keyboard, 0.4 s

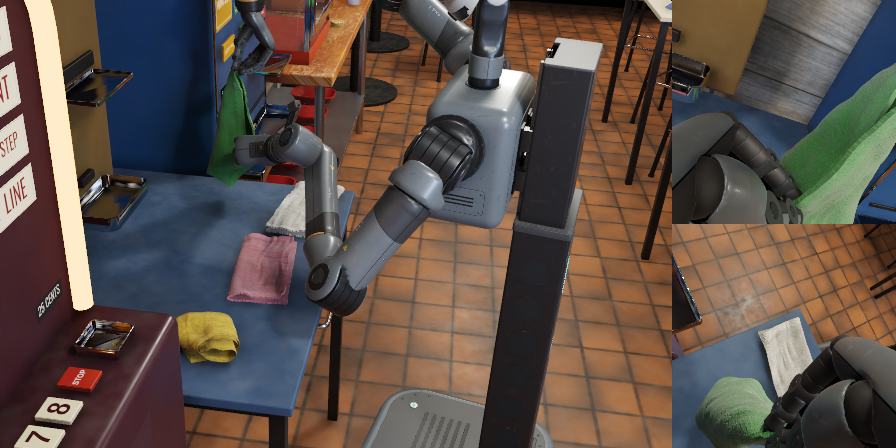R -199 585 1794, -50 85 -17, 80 53 29, 0, tips 15 37 124, 24 52 125, 6 51 126, -13 48 121. L -164 756 1717, -2 50 87, 100 -6 6, 0, tips 17 -40 124, 24 -54 125, 6 -52 125, -13 -48 121. Base. Camera 1705, 2 48 88, 100 -3 0

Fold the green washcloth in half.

R> d3 f3 w10 k1 e13 L> a3 r12 s12 k6
